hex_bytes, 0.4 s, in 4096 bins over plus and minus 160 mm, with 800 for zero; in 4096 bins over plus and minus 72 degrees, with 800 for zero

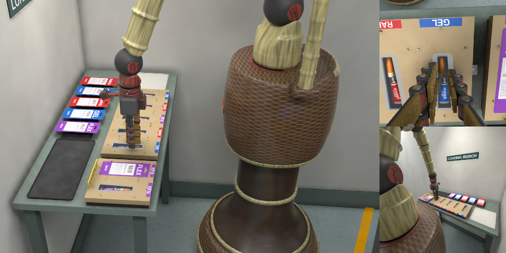R -161 820 1169, 0 100 0, -4 0 -100, 15. Camera 871, 2 54 84, 100 -3 0

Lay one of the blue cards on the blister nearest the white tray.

7F37F27CA80280280E94C
